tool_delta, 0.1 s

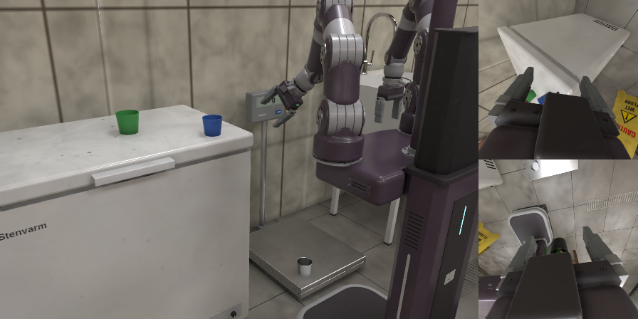R 564 417 1515, 0 100 -1, 82 1 58, 94. L 115 380 1440, -61 72 34, 40 65 -65, 94. Camera 1284, 0 36 93, 100 0 0

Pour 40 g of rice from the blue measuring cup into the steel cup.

R500500500500500500500 L479492496503496517501
